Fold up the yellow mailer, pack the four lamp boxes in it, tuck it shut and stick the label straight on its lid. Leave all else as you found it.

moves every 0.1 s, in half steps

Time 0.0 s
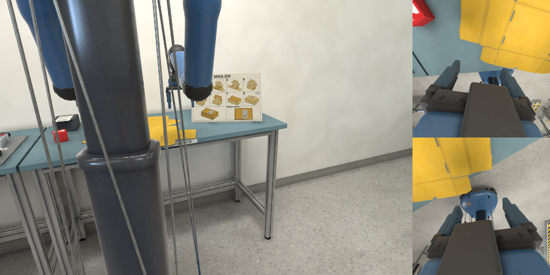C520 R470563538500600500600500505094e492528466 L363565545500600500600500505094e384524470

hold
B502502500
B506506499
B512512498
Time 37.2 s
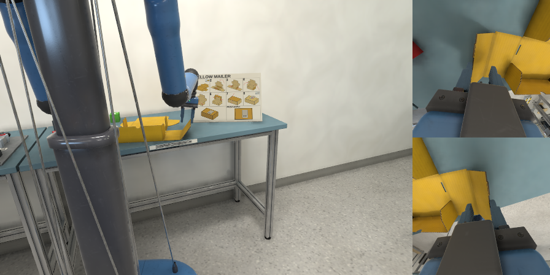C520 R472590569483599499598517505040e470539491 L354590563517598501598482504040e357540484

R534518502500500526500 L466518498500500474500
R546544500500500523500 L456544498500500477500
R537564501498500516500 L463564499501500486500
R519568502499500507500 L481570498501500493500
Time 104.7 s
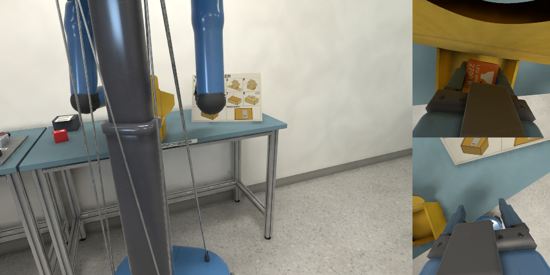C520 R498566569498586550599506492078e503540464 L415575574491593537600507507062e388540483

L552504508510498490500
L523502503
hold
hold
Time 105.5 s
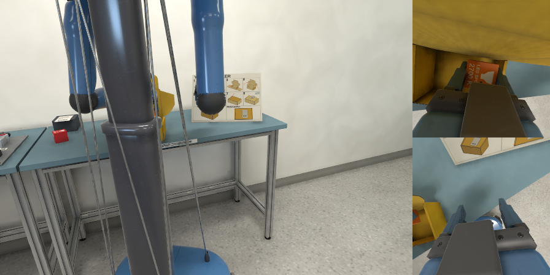C520 R498566569498586550599506492078e503540464 L424582576496591542600501509062e386540483

L500554500
L500558500
L500556500
L498548499
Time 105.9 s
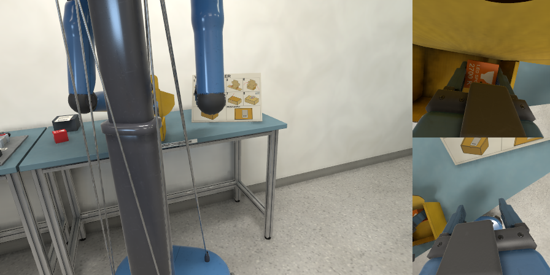C520 R498566569498586550599506492078e503540464 L424593576496591542600501509062e386540483

L498538499
L501530498
L501522498
L500512500
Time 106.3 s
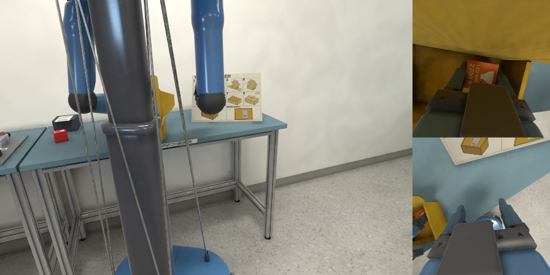C520 R498566569498586550599506492078e503540464 L424601576496591542600501509062e386540483

hold
hold
L500500500500500500516
hold
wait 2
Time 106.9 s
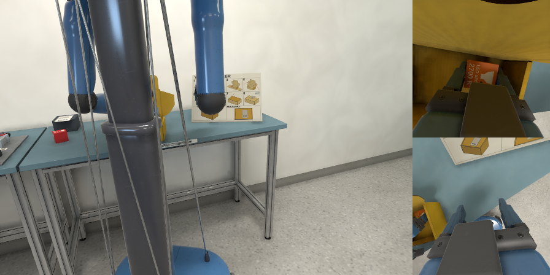C520 R498566569498586550599506492078e503540464 L424601576496591542600500508072e386540483

hold
hold
L500494500
L500472500
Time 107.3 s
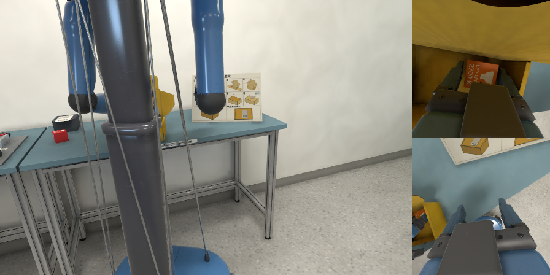C520 R498566569498586550599506492078e503540464 L424600576496591542600500508078e386540483

L498446499
L491420498499500502500
L475408496495502506500
L439422490488506516500
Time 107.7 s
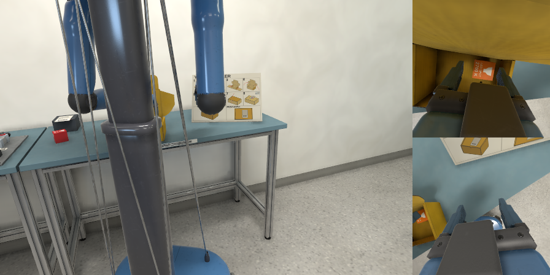C520 R498566569498586550599506492078e503540464 L420582575494591540600504507078e386539482

L404446486481510524500
L380466482478512528500
L365474480475514531500
L361476482475518531500
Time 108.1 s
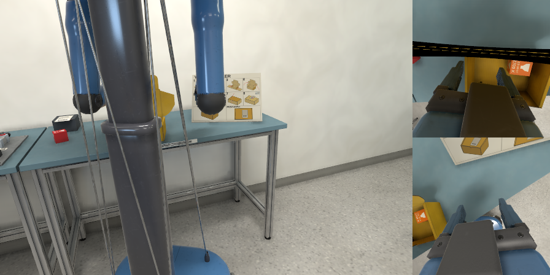C520 R498566569498586550599506492078e503540464 L393574571478594526597525494078e392539480

L362476491475524529500
L371478508476538521500
L380480523478552515500
L390482543484564508500
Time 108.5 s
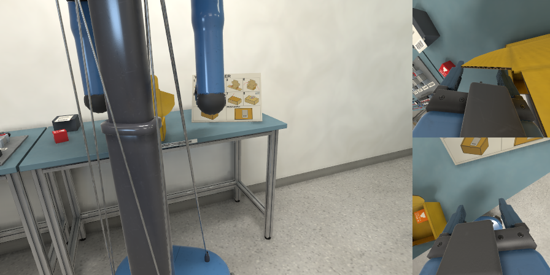C520 R498566569498586550599507492078e503540464 L366570574472594519584533458078e398541488

L397484559492572501500
L411488580498560496500
L428498604503536490500
L455508622507498485500
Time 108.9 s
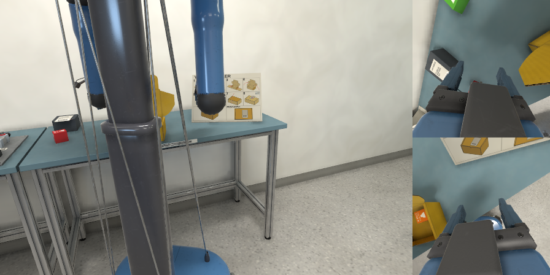C520 R498566569498586550599507492078e503540464 L350568590485596526565529430078e392541509

L484518630508460481500
L505526633509438476500
L513528632510428475500
L514526631507426475500
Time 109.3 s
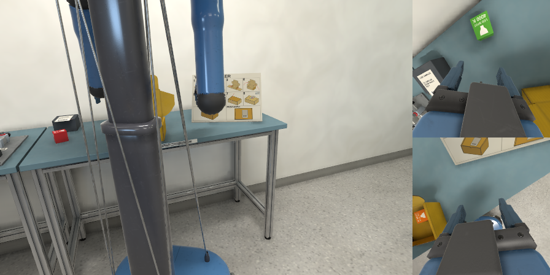C520 R498566569498586550599506492078e503540464 L349573619491596526592518464078e383535531

L514526631505426474500
L511528615505434478500
L508532590504448482500
L507536556503466490500
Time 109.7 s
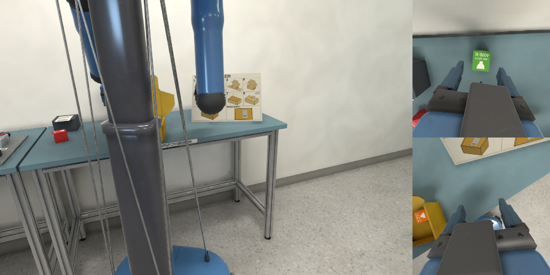C520 R498566569498586550599506492078e503540464 L351581645495597525599501515078e379522553

L503542522
L502534504503496500500
hold
L501502498
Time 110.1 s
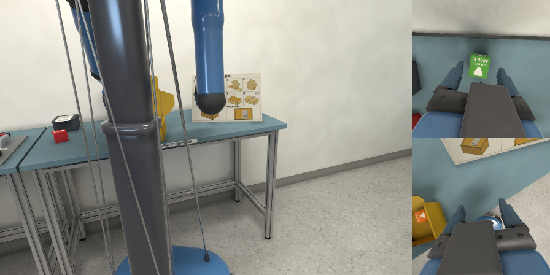C520 R498566569498586550599506492078e503540464 L352587647494597525598501519078e378520556

hold
hold
hold
L498520499
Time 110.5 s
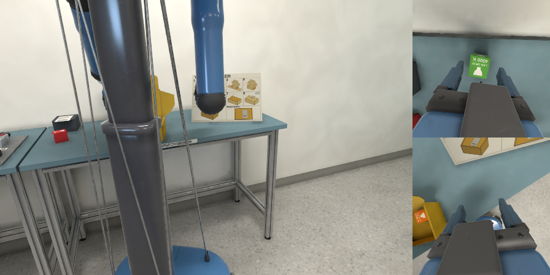C520 R498566569498586550599506492078e503540464 L352587647494597525598501519078e379520556

L498540499
L498546499
L500546500
L500544500
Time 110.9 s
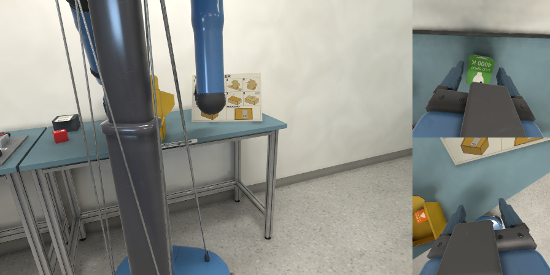C520 R498566569498586550599506492078e503540464 L351598647495597525598501519078e378518558

L501536498
L500518500
L500506500
hold
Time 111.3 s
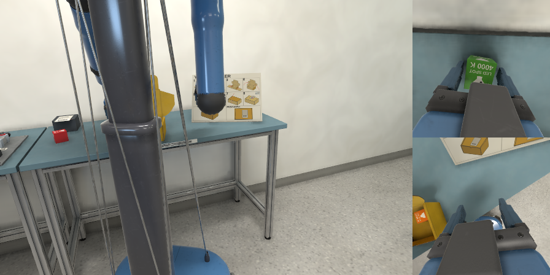C520 R498566569498586550599506492078e503540464 L351602647494597525598501519078e377516561

hold
L500498500500500500460
L500498500500500500460
L500500500500500500460
hold
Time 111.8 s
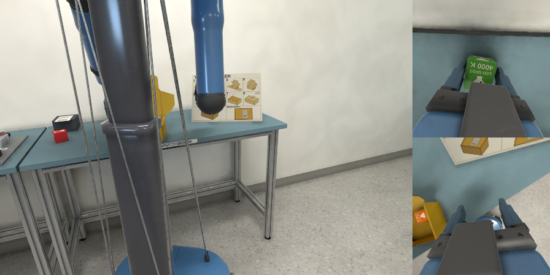C520 R498566569498586550599506492078e503540464 L351602647494597525598501519069e377516561

L500498500500500500460
L501498498500500500460
L500496500500500500490
L500476500500500500490
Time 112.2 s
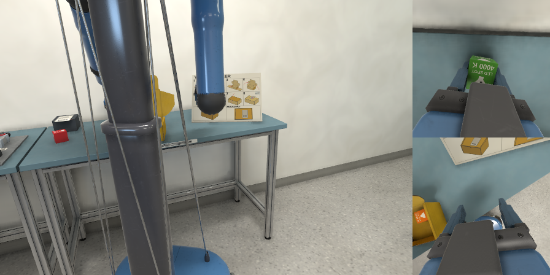C520 R498566569498586550599506492078e503540464 L351602647495597525598501519054e377516561

L498450499500500500490
L500428490498502499500
L499414479498504499500
L496432451496508502500
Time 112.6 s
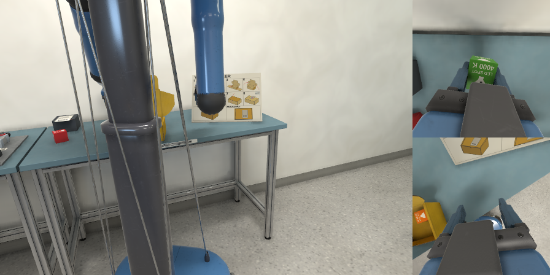C520 R498566569498586550599506492078e503540464 L351585643495597525599501517054e379522554

L491460421493514502500
L486484395489518501500
L486494379487520500500
L486498372489522501500
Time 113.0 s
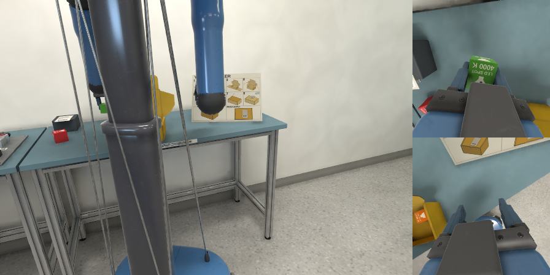C520 R498566569498586550599506492078e503540464 L348581619497598519600503502054e381532538

L485500371489522501500
L485500371487522500500
L489498372487522500500
L499498372489522501500
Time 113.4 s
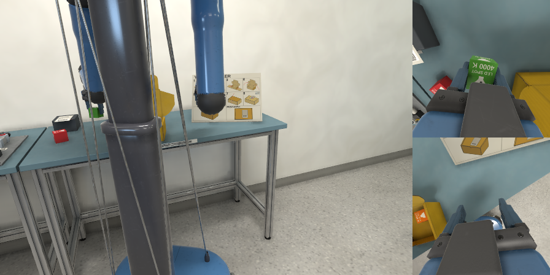C520 R498566569498586550599506492078e503540464 L346580591499599511599503485054e385539519

L511498376490518500500
L540496391496510499500
L572494414500502500500
L599492448504492498500
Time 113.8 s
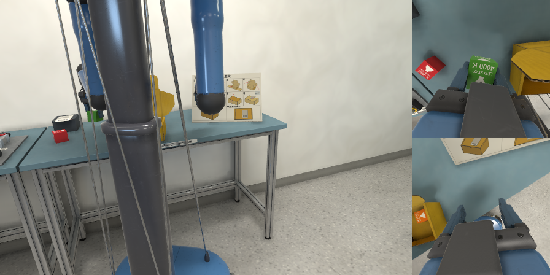C520 R498566569498586550599506492078e503540464 L357579570499599510598503480054e396542500

L616492479510484497500
L623494502512478497500
L624494516514476496500
L621494521514478496500
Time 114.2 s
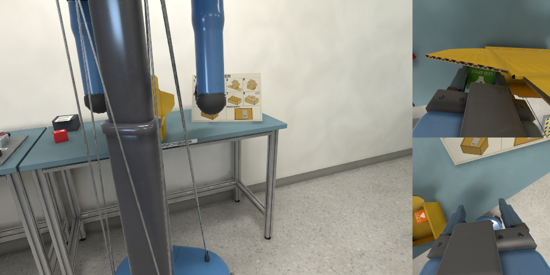C520 R498566569498586550599506492078e503540464 L384577570497598519600503497054e400540484

L610494518514480496500
L586496514512484494500
L558498510507488495500
L531500506502494497500
